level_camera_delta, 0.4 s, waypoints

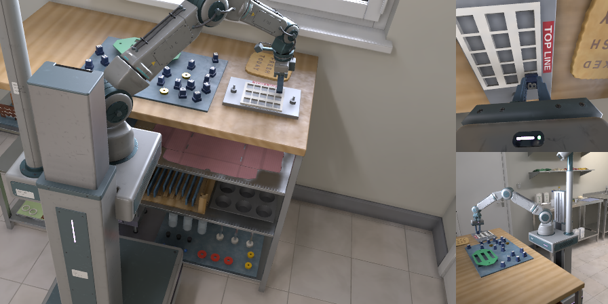R 296 922 1464, 11 99 6, 16 -8 98, 20. Base. Camera 971, 7 65 76, 99 -11 0

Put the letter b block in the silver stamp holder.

R499505499496500507481
